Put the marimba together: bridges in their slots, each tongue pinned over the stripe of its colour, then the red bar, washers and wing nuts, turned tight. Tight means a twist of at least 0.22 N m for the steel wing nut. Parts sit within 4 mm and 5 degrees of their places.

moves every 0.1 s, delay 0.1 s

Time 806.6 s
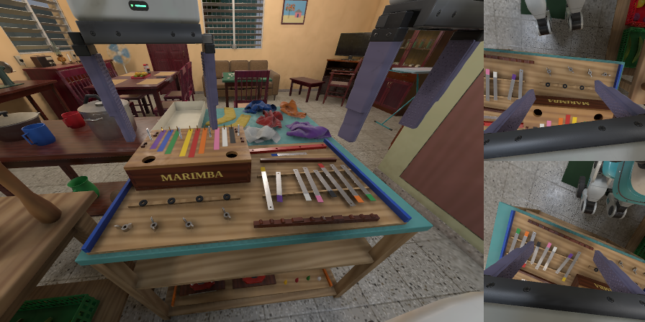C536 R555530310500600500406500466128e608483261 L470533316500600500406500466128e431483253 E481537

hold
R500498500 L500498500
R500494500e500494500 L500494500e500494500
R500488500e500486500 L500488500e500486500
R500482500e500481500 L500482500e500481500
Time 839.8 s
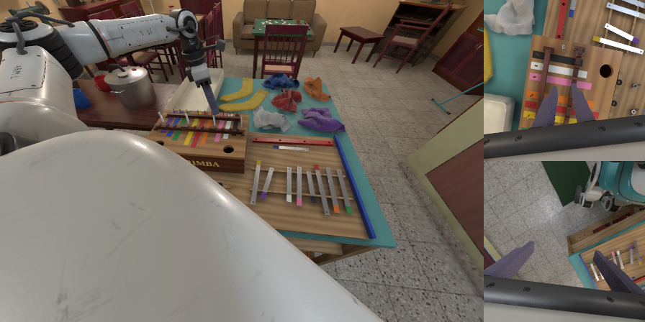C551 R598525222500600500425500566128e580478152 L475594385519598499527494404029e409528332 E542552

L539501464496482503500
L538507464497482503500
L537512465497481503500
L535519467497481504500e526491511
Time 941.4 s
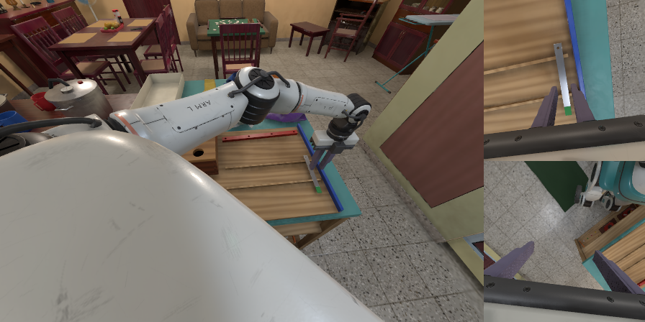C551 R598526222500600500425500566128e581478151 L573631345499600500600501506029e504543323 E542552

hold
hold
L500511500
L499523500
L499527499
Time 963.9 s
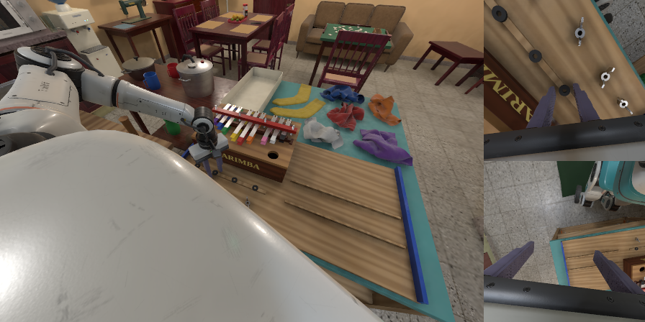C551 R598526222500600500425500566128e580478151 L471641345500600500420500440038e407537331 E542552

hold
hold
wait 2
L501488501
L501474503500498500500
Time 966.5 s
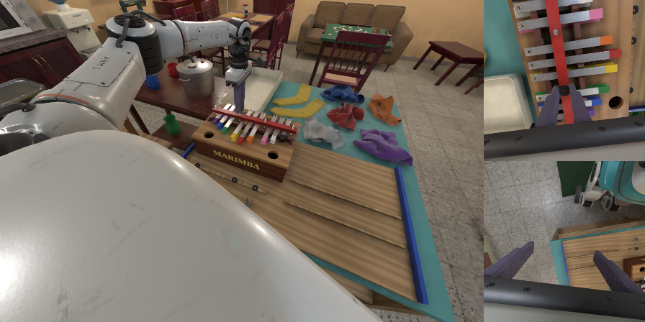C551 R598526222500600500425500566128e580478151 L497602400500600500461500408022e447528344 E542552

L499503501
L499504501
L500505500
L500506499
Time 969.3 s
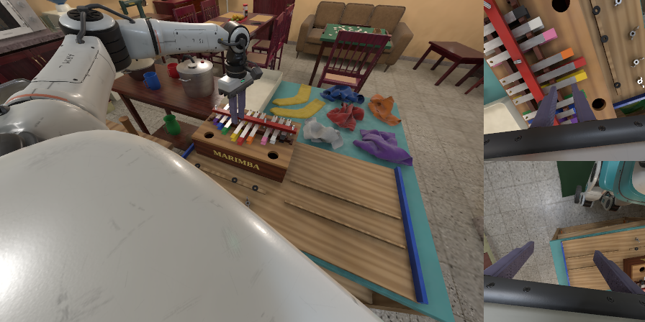C551 R598526222500600500425500566128e581478151 L495601379500600501436501423036e431526342 E542552

L497507451499519500500
L496508452499519501500
L496511455499519501500
L497515458499519500500
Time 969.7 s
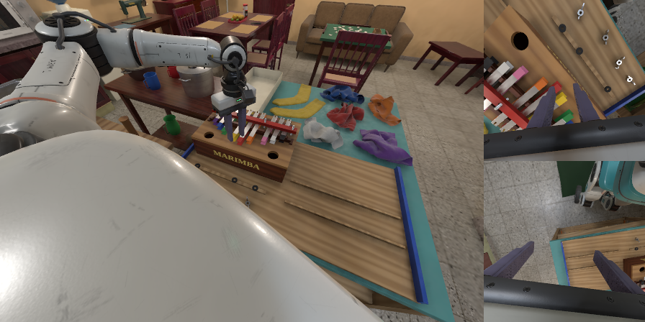C551 R598526222500600500425500566128e581478151 L493604358500600501416501445038e422528339 E542552

L497522462499519500500
L498528467499519500500
L498537473499519500500e504506502
L498542479499518500500
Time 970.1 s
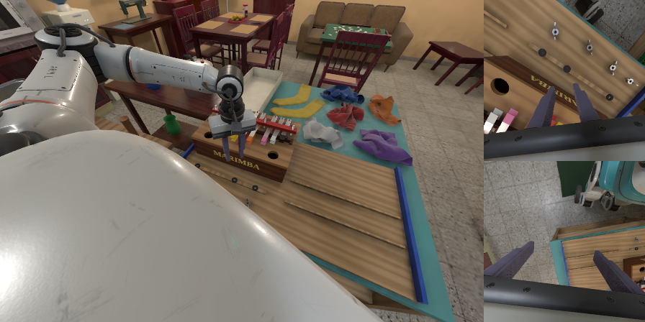C551 R598526222500600500425500566128e581478151 L492615342500600500404500472038e419531338 E542552

L499538485499513500500
L500529491500508500500
L500515497
hold
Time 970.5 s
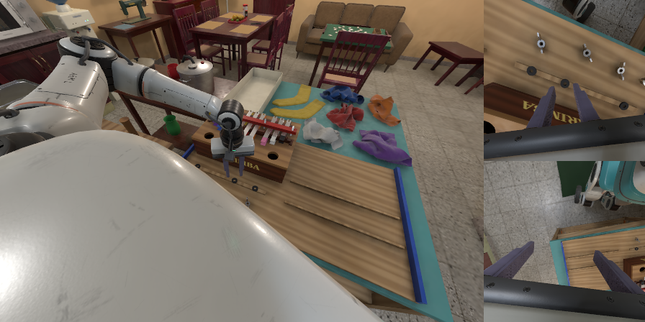C551 R598527222500600500425500566128e581478151 L492631336499600500401499489038e422535339 E542552

L500500500
hold
Re498505502 L500502500e497506499
L499511501
L499521502
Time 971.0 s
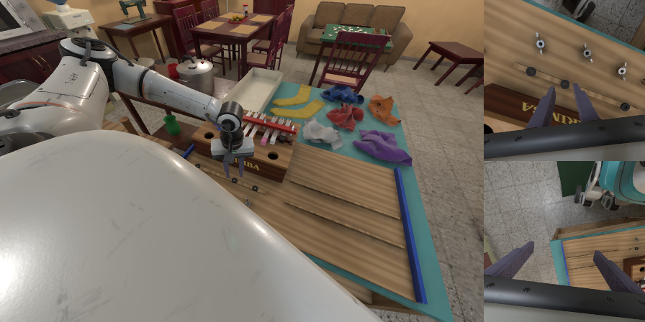C551 R598526222500600500425500566128e580478151 L492631336500600500401500489038e422536339 E542552

L500525501
L500523500
L500513500
L500504500
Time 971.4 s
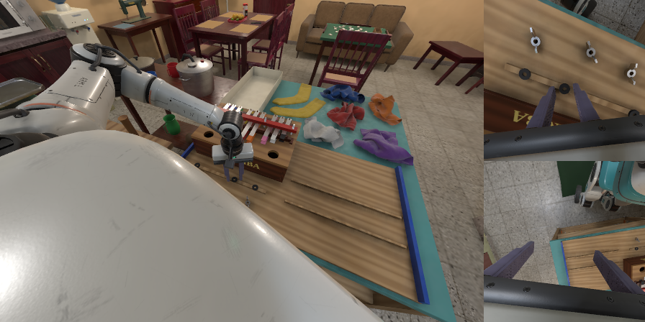C551 R598525222500600500425500566128e580478152 L492640336500600500401500489038e425539340 E542552

hold
L499500500500500500462
hold
hold
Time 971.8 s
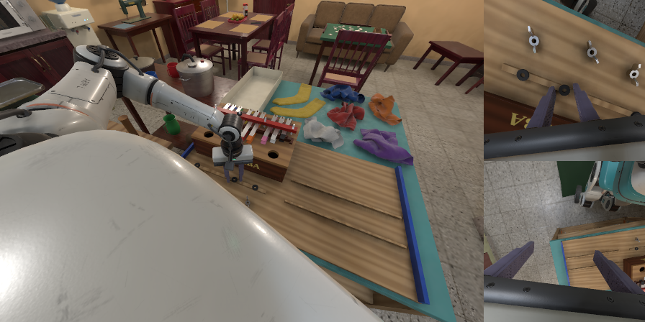C551 R598525222500600500425500566128e580478152 L492641336500600500401500489038e425539340 E542552

hold
hold
hold
hold
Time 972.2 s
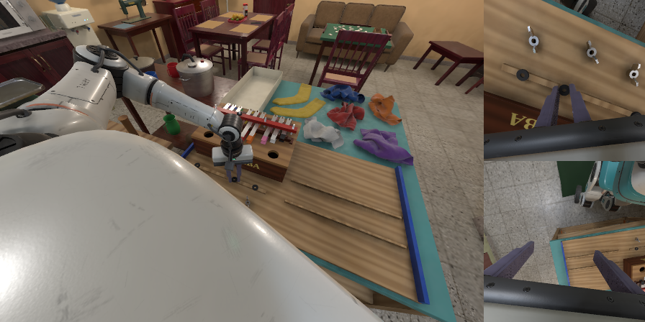C551 R598525222500600500425500566128e580478152 L491641336500600500401500489022e425539340 E542552

hold
L501488501500499500500
L502474502500498500500
L504461506500495500500
L507452511499492500500
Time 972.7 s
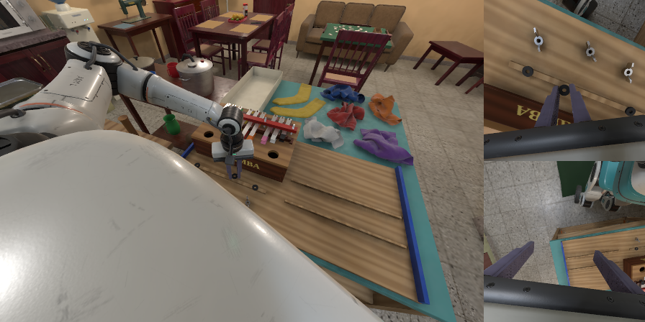C551 R598525222500600500425500566128e580478152 L492633337500600500401500486022e423537339 E542552

L510449516499490500500e499482499
L512450521500489500500
L517457528500489501500
L522466535500488501500
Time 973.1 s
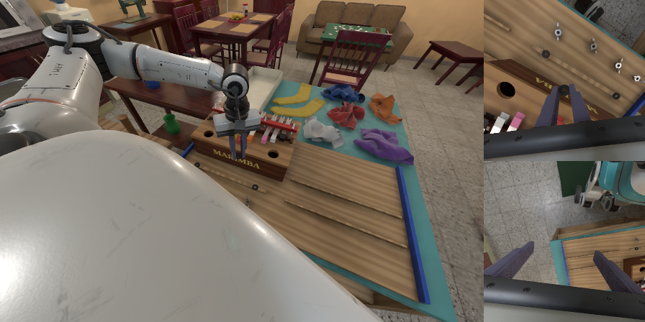C551 R598524222500600500425500566128e580477152 L497610345501600500404501471022e422530339 E542552

L526478542500488500500
L528487546501489500500
L529492547501490500500e540495508
L530494548501490500500e541495505
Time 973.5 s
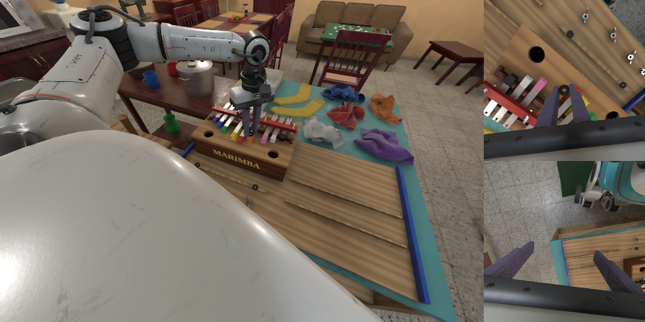C551 R598524222500600500425500566128e580477152 L508601364500600499411499455022e435526342 E542552

L530496548501490500500
L528499546502491500500
L522503537502493500500
L515507526502495499500
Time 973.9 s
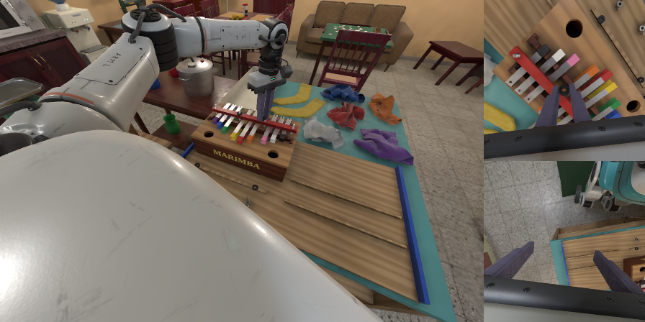C551 R598525222500600500425500566128e580478152 L521600384500600498418499442022e456526344 E542552

L507506514
L501503505501499500500
hold
hold
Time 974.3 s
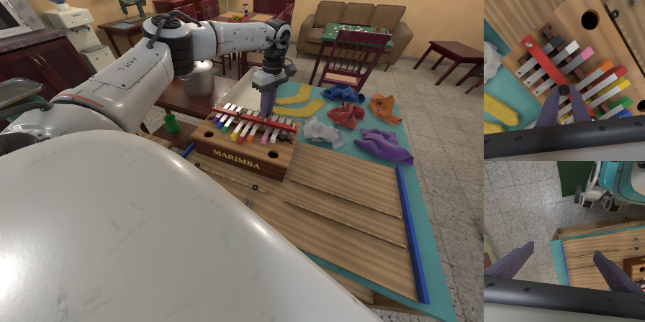C551 R598525222500600500425500566128e580478152 L524601389500600500421500439022e464528344 E542552

L500501500
L500502500
L499503500
L499504500
L499505500
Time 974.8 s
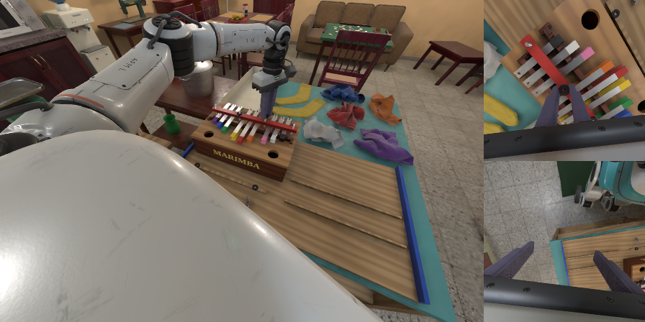C551 R598525222500600500425500566128e580478152 L523602389500600500421500439022e464529344 E542552

L500506500
L500506500
L500506500
L500505500
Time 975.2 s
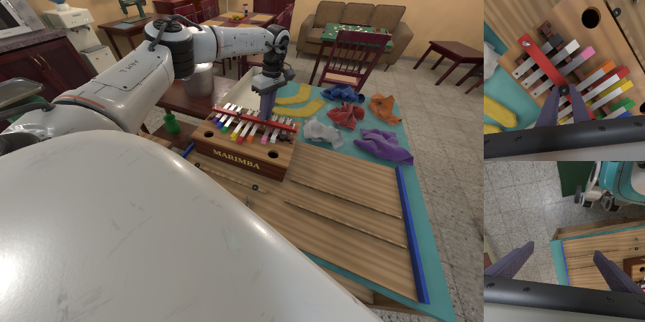C551 R598525222500600500425500566128e580478152 L523605389500600500421500439022e464530344 E542552

L500505500
L501505500
L500504500
hold
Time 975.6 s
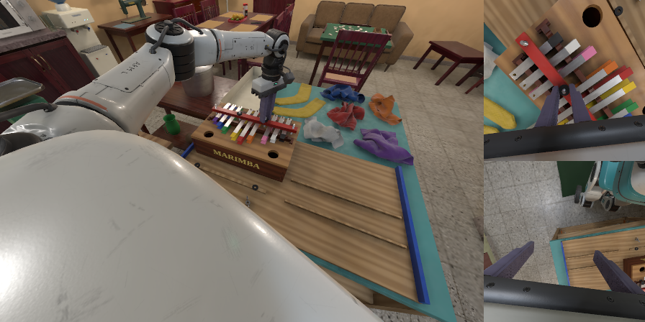C551 R598525222500600500425500566128e580478152 L523607389500600500421500439022e464531344 E542552

hold
L500501500500500500510
L500501500500500500509
hold
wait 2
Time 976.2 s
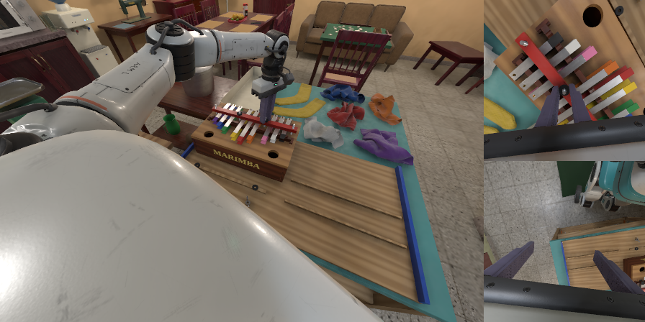C551 R598525222500600500425500566128e580478152 L523607389500600500421500439029e464531344 E542552

hold
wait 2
L500491500
L499481497500501500500
L499476484500506500500
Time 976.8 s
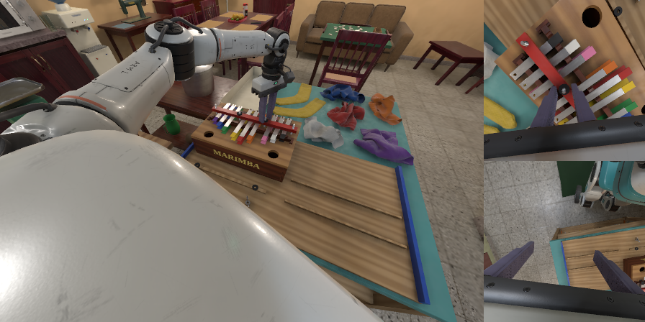C551 R598525222500600500425500566128e580478152 L523605389500600500420500439031e464530344 E542552

L497479468500513500507
L495487458500517500500
L495496453500519500500e473492500
L495502451499520500500e477493499
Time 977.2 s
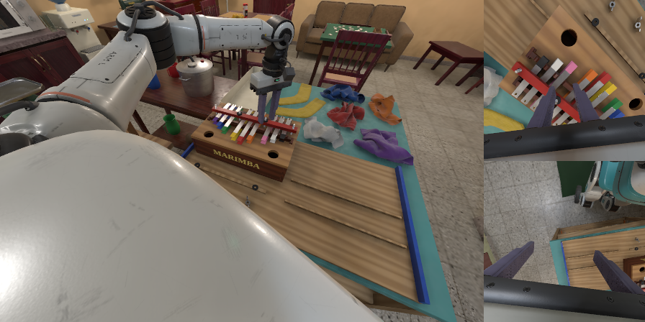C551 R598525222500600500425500566128e580478152 L522597374500600501410500457038e454525344 E542552

L495504451499520500500e482497499
L494508453499521500500
L493513456499521500500
L493519460499520500500
